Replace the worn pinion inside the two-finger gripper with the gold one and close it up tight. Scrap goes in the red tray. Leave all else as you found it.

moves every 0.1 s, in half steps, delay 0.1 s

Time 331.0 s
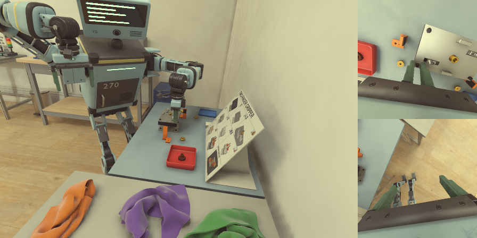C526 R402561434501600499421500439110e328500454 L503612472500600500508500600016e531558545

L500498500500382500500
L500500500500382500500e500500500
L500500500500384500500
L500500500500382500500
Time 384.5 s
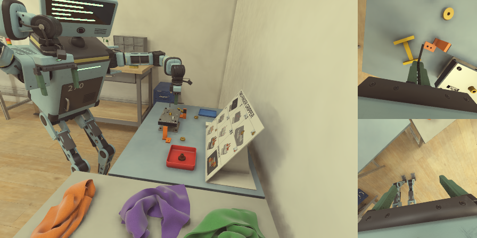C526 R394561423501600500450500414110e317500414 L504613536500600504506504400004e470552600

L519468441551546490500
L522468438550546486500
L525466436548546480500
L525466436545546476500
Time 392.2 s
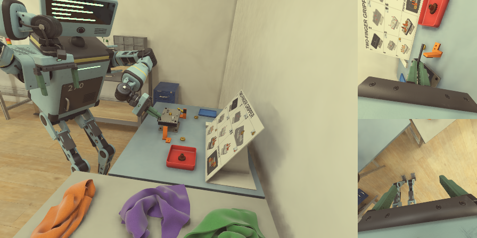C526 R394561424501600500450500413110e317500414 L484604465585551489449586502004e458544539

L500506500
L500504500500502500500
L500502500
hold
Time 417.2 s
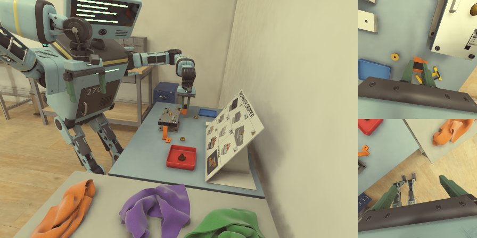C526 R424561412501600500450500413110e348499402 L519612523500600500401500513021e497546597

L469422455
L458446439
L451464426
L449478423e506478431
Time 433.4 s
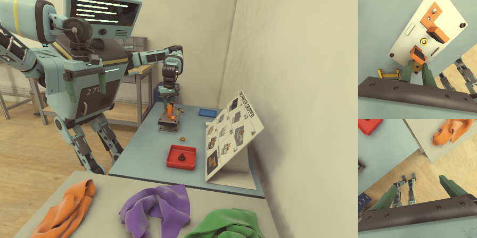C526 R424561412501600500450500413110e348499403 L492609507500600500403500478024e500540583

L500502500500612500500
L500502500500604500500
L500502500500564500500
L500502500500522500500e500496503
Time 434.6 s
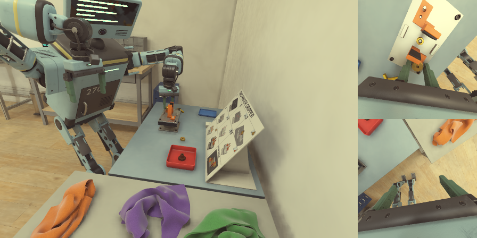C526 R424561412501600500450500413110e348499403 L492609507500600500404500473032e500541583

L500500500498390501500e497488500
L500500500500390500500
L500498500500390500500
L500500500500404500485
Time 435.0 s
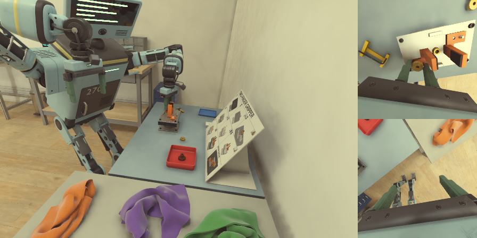C526 R424561412501600500450500413110e348499403 L492609507500600500456500410032e499538583

L500500500500480500500e499496498
L500500500500564500500
L500500500500604500500e501506502
L500500500500612500500
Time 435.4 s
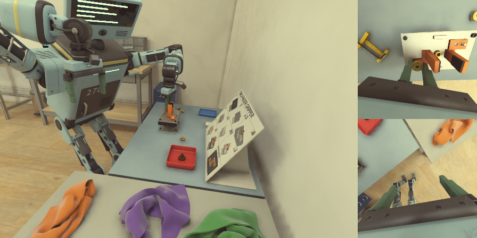C526 R424561412501600500450500413110e348500403 L492609507500600500461500408026e499539583

L500502500500612500500
L500502500500612500500e501508502
L500500500500610500500
L500500500500612500500e501506502
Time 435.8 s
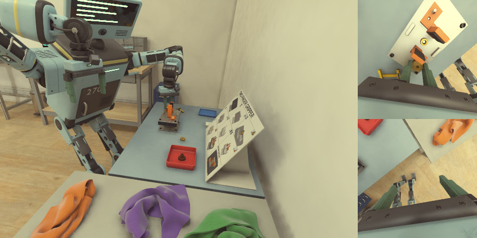C526 R424561412501600500450500413110e348499403 L492609507500600500403500478026e500540583

L500500500500610500500
L500500500502596499510
L500500500500520500506e500498503
L500500500500436500500
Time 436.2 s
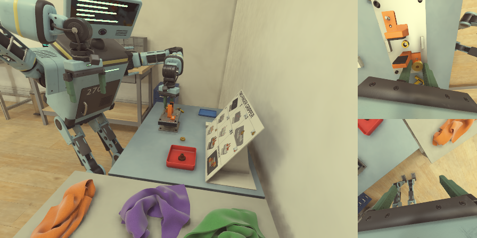C526 R424561412501600500450500413110e348499403 L492609507500600500411500546035e500542583

L500500500500396500500
L500500500500388500500e497488497
L500500500500388500500
L500500500500388500500
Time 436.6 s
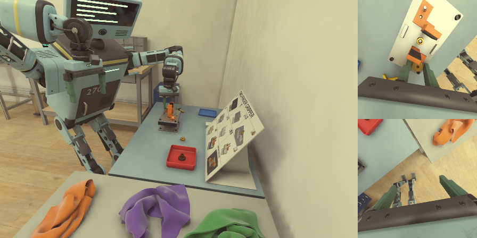C526 R424561412501600500450500413110e348499403 L492609507500600500401500483032e500541583

L500500500500390500500e499492498
L500500500500390500500
L500500500500388500500e497488497
L500502500498404501485
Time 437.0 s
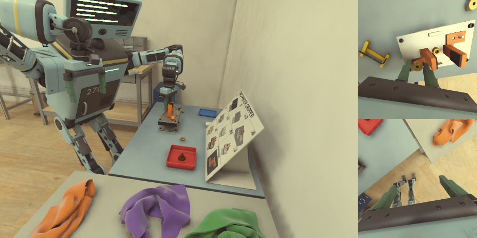C526 R424561412501600500450500413110e348499403 L492609507500600500456500410032e499539583

L500498500498482501500
L500498500500566500500e501506502
L500500500500604500500
L500500500500610500500e501506502
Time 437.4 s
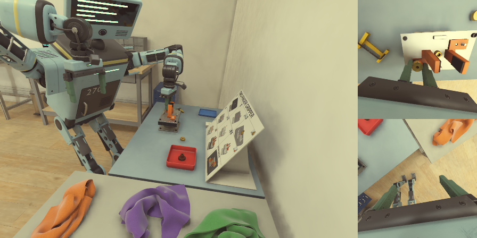C526 R425561412501600500450500413110e348499403 L492609507500600500452500412026e499539583

L500500500500612500500
L500498500500612500500e501506502
L500500500499612498500
L500500500499610498500e500502500
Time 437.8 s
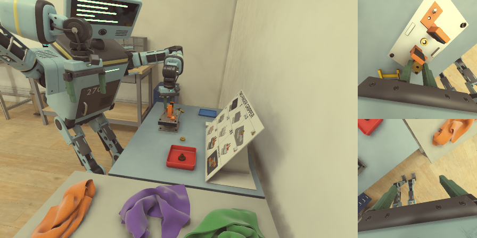C526 R424561412501600500450500413110e348499403 L492609507500600500405500468026e500541583

L500500500500610500500
L500498500500596500510
L500500500500520500506
L500500500500434500500e499494498
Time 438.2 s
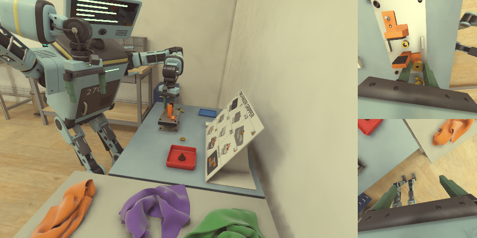C526 R424561412501600500450500413110e348499403 L492609507500600500411500546035e500542583

L500500500500396500500
L500498500500390500500e497488497
L500500500500388500500
L500500500500388500500
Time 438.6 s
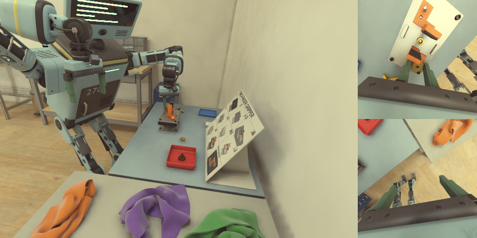C526 R424561412501600500450500413110e348499403 L493609507500600500404500473032e500541583

L500500500500390500500e499492498
L500500500498390501500
L500500500498388501500e497488500
L498502501501404502485
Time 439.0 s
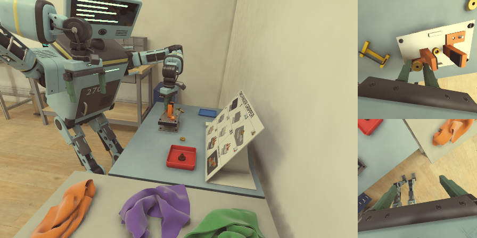C526 R424561412501600500450500413110e348499403 L493609507500600499456500410032e499539583

L499500498500482500500
L500500500500564500500
L500500500500604500500e501506502
L500500500500612500500
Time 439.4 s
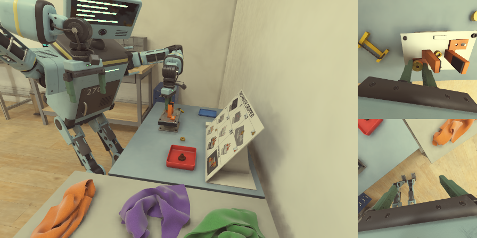C526 R424561412501600500450500413110e348499403 L492609507500600500461500408024e499539583

L500500500500612500500e501506502
L500500500500612500490
L500500500500612500500e501506502
L500500500499612498500
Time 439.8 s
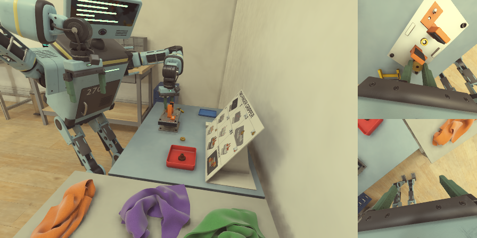C526 R424561412501600500450500413110e348499403 L492609507500600500403500477024e500541583

L500500500499610498500e500504500
L500500500500596500510
L500500500500520500508
L500500500500436500500
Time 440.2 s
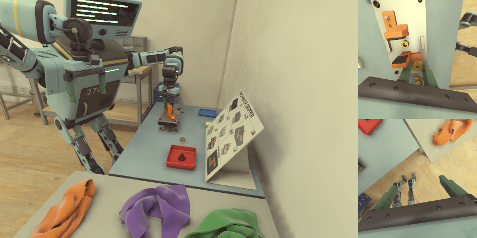C526 R424561412501600500450500413110e348499403 L492609507500600500411500546034e500542583

L500500500500396500500e498490501
L500500500500388500500
L500498500500390500500
L500500500498388501500e497490497
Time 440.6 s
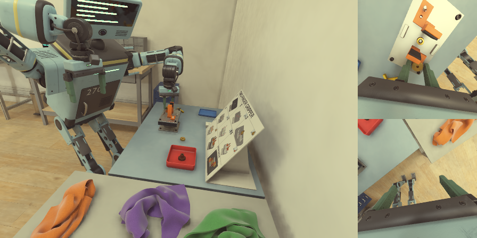C526 R424561412501600500450500413110e348500403 L492609507500600500404500472032e500541583

L500500500498388501500
L500500500500390500500
L498500501501390502500e497488497
L500500500500404500485
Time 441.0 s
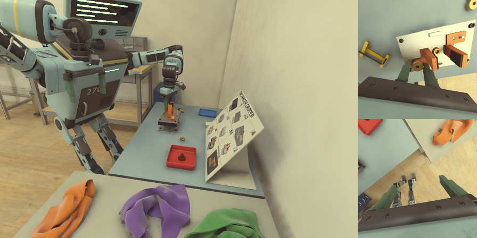C526 R424561412501600500450500413110e348499403 L492609507500600500456500410032e499539583

L499498498500480500500
L500500500500566500500
L500500500500604500500e501506502
L500500500500610500500
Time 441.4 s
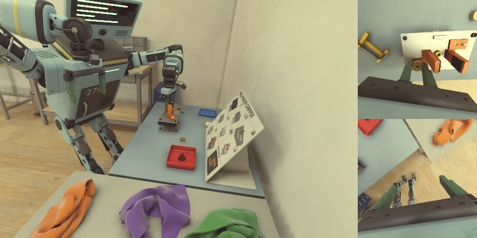C526 R424561412501600500450500413110e348499403 L492609507500600500452500413026e499539583

L500500500500612500500
L500500500500612500500e501508502
L500500500500612500500
L500500500500610500500e501506502
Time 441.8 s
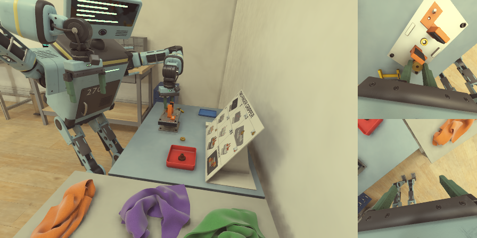C526 R424561412501600500450500413110e348499403 L492609507500600500402500478026e500541583

L500500500500610500500
L500500500499604498500e500502500
L500500500499566498500
hold
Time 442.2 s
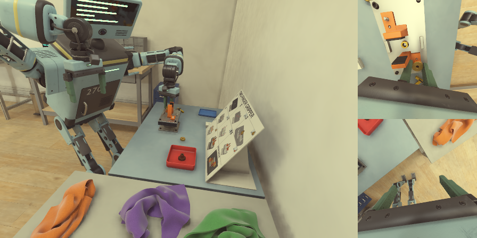C526 R424561412501600500450500413110e348499403 L492609507500600500414500552026e500542584

hold
hold
L500500500500454500510
L500500500500408500506
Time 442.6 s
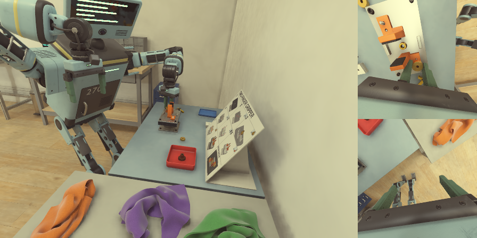C526 R424561412501600500450500413110e348499403 L492609507500600500414500552026e500542584

L500500500501390502500e499492498
L500500500501388502500
L500500500500388500500
L500500500500388500500e498490501
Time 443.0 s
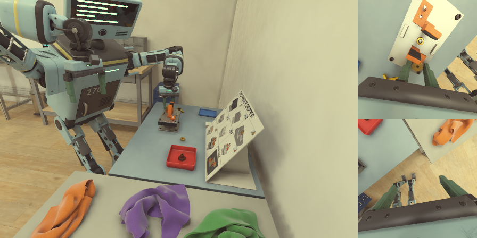C526 R424561412501600500450500413110e348500403 L492609507500600500404500473032e500541583

L500500500498388501500
L500500500500390500500e497488497
L500502500500390500500
L499500498500404500485
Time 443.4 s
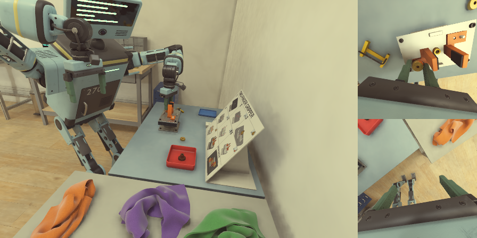C526 R424561412501600500450500414110e348499403 L492609507500600500456500410032e499539583

L500498500500482500500e499494498
L500500500500564500500
L500500500500604500500
L500500500500612500500e501506502
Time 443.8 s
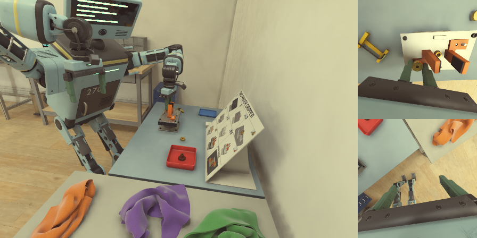C526 R424561412501600500450500413110e348499403 L492609507500600500452500412026e499539583

L500500500500612500500
L500500500500610500500
L500500500500610500500e501508502
L500500500500612500500
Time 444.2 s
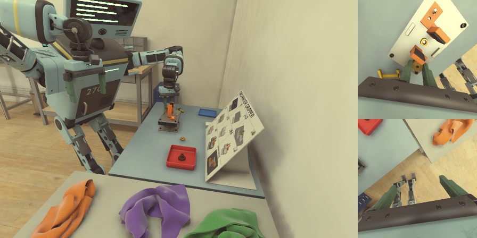C526 R424561412501600500450500413110e348499403 L492609507500600500403500477026e500541583

L500500500499612498500
L500500500499596498510e500504500
L500500500500518500506
L500500500500434500500
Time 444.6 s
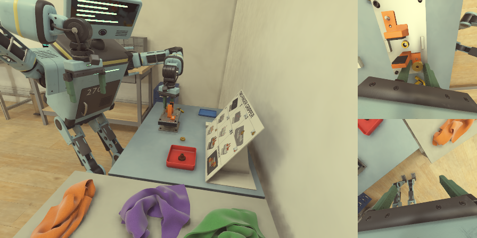C526 R424561412501600500450500413110e348499403 L492610507500600500411500546036e500542583

L500498500500396500500e499492498
L500500500500390500500
L500500500500390500500e498490501
L498502501500388503500
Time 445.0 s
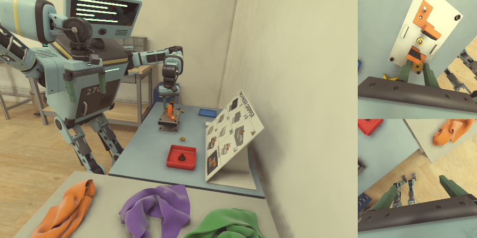C526 R424561412501600500450500413110e348499403 L492609507500600500404500473032e500541583

L500498500498388501500e497488500
L502498499500388500500
L500500500501388502500
L500502500500404500485e499494498
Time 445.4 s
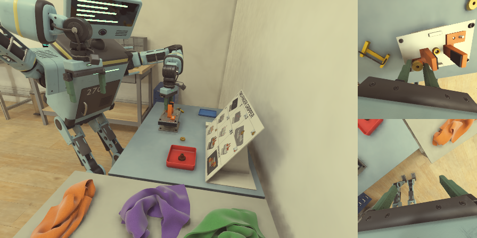C526 R424561412501600500450500413110e348499403 L493609507500600500446500416032e499539583

L500500500500482500500
L499500498500566500500
L500500500500604500500e501506502
L500500500500610500500
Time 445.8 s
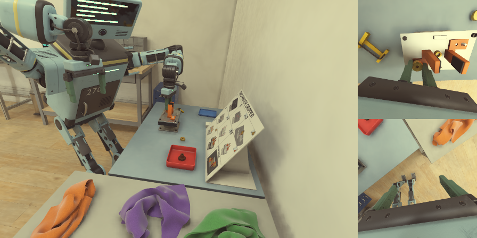C526 R424561412501600500450500413110e348499403 L492609507500600500451500413024e499539583

L500500500500610500500e501506502
L500500500500612500490
L500500500500612500500e501506502
L500500500500612500500
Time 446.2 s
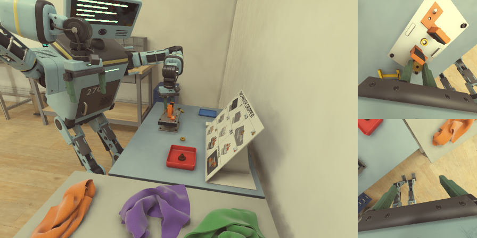C526 R424561412501600500450500413110e348499403 L492609507500600500406500467024e500541583

L500500500500610500500e500502500
L498500501500596500510
L498500501500520500508
L500500500500436500500
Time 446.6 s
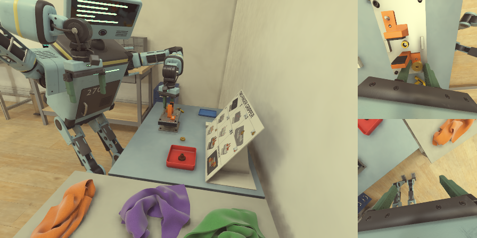C526 R424561412501600500450500413110e348500403 L492609507500600500411500546034e500542583

L500500500500396500500e499492498
L500500500500388500500
L500500500500388500500e498490501
L500502500501388502500
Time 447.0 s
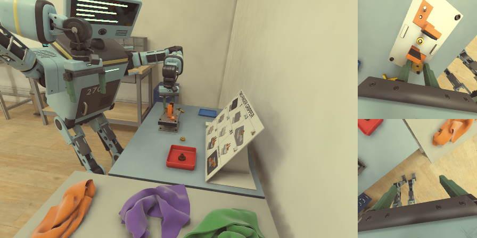C526 R424561412501600500450500413110e348499403 L492609507500600500404500473032e500541583

L500498500500388500500e498490494
L500498500500390500500
L500500500500390500500e498490501
L500500500498404501485
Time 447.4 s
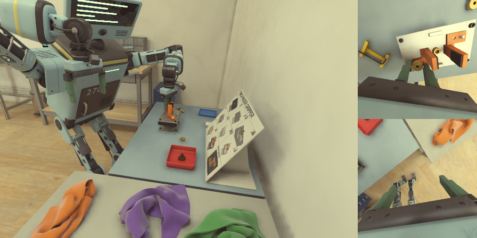C526 R424561412501600500450500413110e348499403 L492609507500600500456500410032e499539583

L500500500500482500500
L500500500500566500500e501506502
L500500500500604500500
L500500500500610500500e500504497
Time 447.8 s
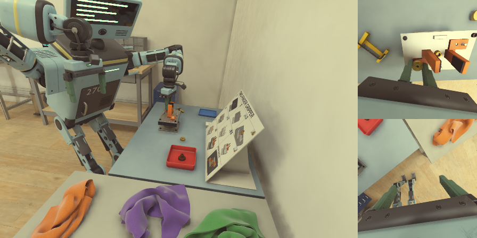C526 R424561412501600500450500413110e348499403 L492609507500600500452500412025e499539583

L500500500500612500500
L500500500500612500500
L500500500500612500500e501506502
L500500500500610500500
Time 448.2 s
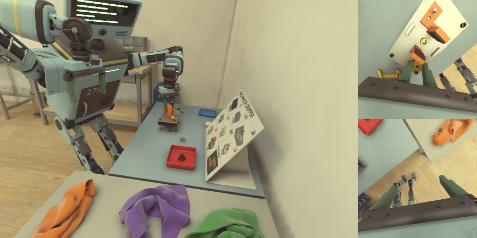C526 R424561412501600500450500413110e348500403 L492609507500600500403500477025e500541583

L500500500499612498500e500502500
L500500500499596498510
L500500500500518500507
L500500500500434500500
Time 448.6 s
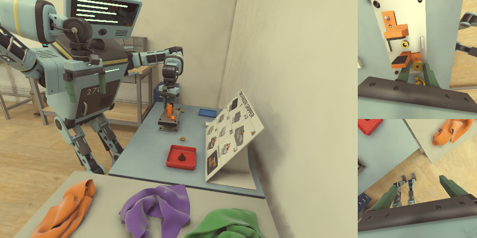C526 R424561412501600500450500413110e348499403 L492609507500600500411500546035e500542584

L500500500500396500500e499494498
L500500500500388500500
L500500500500390500500e498488494
L500500500501390502500
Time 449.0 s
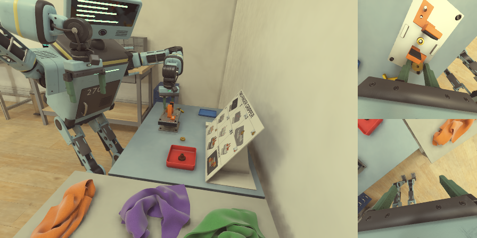C526 R424561412501600500450500413110e348500403 L492609507500600500404500473032e500541583

L500500500498388501500
L500500500500388500500e499494498
L500500500500390500500
L500500500500406500485e497488497
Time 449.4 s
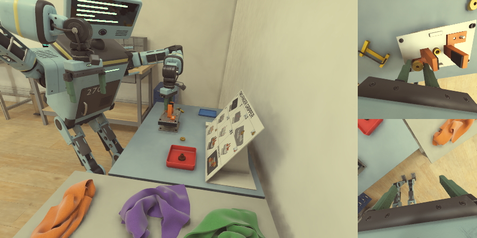C526 R424561412501600500450500413110e348499403 L493609507500600500456500410032e499540583

L500500500500482500500
L500500500500566500500
L500500500500604500500e501506502
L500500500500612500500
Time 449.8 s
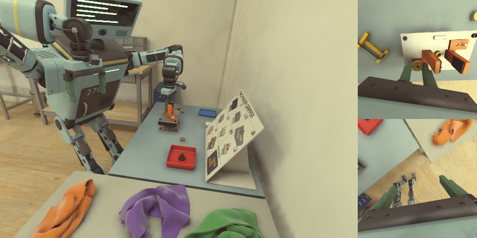C526 R424561412501600500450500413110e348500403 L492610507500600500461500408026e499539583

L500500500500610500500
L500500500500612500500e501508502
L500500500500612500500
L500500500502610499500e501504502
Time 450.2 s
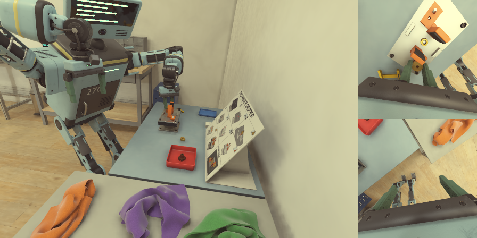C526 R424561412501600500450500413110e348499403 L492610507500600500403500478026e500541583

L500500500502612499500
L500500500502604499500e501504502
L500500500500564500500
L500500500500522500500
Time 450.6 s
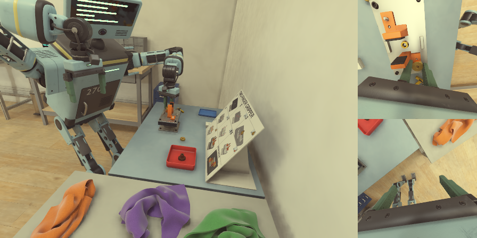C526 R424561412501600500450500413110e348499403 L492610507500600500412500547026e500542583

hold
hold
L500500500500454500510
L500500500500408500506e499494498
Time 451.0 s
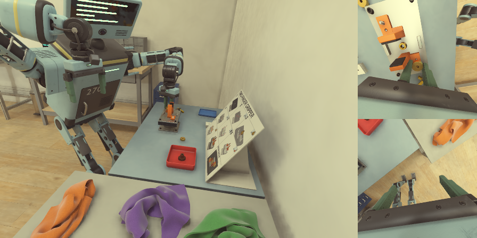C526 R424561412501600500450500413110e348499403 L492610507500600500417500555026e500543584

L500500500500390500500
L500498500501390502500e499490498
L500498500501388502500
L500500500500388500500e498490501
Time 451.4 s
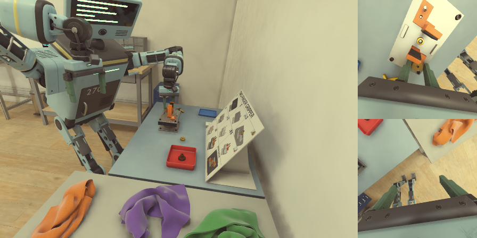C526 R424561412501600500450500413110e348499403 L493609507500600500404500473032e500541583

L498502501500388500500
L499500498500390500500e499492498
L500500500500390500500
L500500500500404500485e498490501
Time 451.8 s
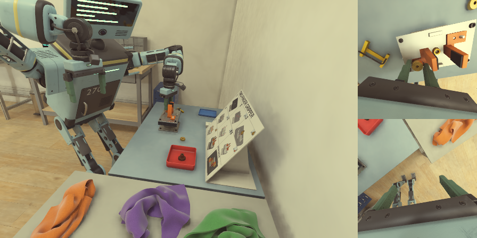C526 R424561412501600500450500413110e348499403 L492610507500600500447500415032e500540583

L500500500498482501500
L500500500500564500500
L500500500500604500500e501506502
L500500500500612500500
